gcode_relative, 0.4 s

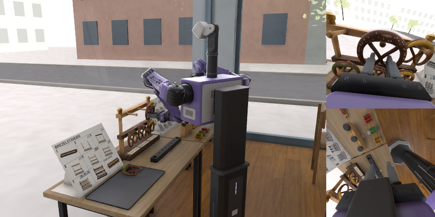R 432 -239 373, 0 0 -100, -95 -32 0, 35. L 495 147 259, 85 52 -5, 52 -85 0, 33. Base. Camera -1174 1157 792, 81 -54 -24, -56 -83 -1

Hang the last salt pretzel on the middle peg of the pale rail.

T2 G91 G1 X31.0 Y19.1 Z-0.3 A0.0 B0.0 C0.0 S29.8
